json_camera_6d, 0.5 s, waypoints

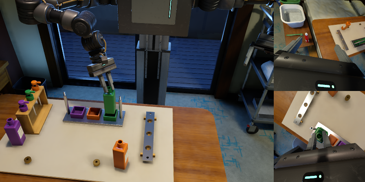R -121 -11 1042, 27 92 29, -77 39 -51, 21. L 464 -87 892, -43 90 -12, -85 -35 40, 110. Base. Camera 820, 1 -79 -61
{"right": {"position": [-0.121, -0.011, 1.042], "rotation": [0.581, 0.088, -0.809, -0.768, 0.387, -0.510], "gripper": 0.021}, "left": {"position": [0.464, -0.087, 0.892], "rotation": [-0.314, -0.274, -0.909, -0.849, -0.349, 0.398], "gripper": 0.110}, "base": [0.000, 0.000, 0.000]}

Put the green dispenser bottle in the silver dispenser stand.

{"right": {"position": [-0.122, 0.003, 1.051], "rotation": [0.574, 0.088, -0.814, -0.773, 0.385, -0.504], "gripper": 0.014}, "left": {"position": [0.464, -0.088, 0.892], "rotation": [-0.314, -0.274, -0.909, -0.849, -0.349, 0.398], "gripper": 0.110}, "base": [0.000, 0.000, 0.000]}
